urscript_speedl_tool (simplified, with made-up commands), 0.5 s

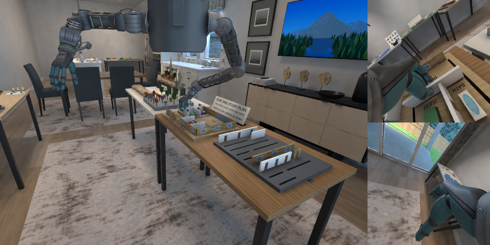R -500 160 829, 0 100 0, 1 0 -100, 96, tips 15 -12 123, 21 106 124, 4 106 125, -13 107 122. L 2 474 1473, -4 100 0, 89 4 46, 3, tips 15 -36 124, 24 -54 125, 6 -54 125, -10 -43 56. Base. Camera 1366, 1 37 93, 100 -2 0

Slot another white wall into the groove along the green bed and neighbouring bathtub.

right: speedl(in_tool([0.000, 0.000, 0.000, 0.00, 0.00, 0.00]), a=5)
right: rq_move(0)
right: set_thumb([0.000, 0.000, 0.000])
right: set_index([0.000, 0.000, 0.000])
right: set_middle([0.000, 0.000, 0.000])
right: set_ring([0.000, 0.000, 0.000])
left: speedl(in_tool([0.002, 0.001, 0.015, -0.01, -0.06, 0.00]), a=5)
left: rq_move(255)
left: set_thumb([0.000, 0.000, 0.000])
left: set_index([0.000, 0.000, 0.000])
left: set_middle([0.000, 0.000, 0.000])
left: set_ring([0.000, 0.000, 0.000])
set_base([0.000, 0.000, 0.000])
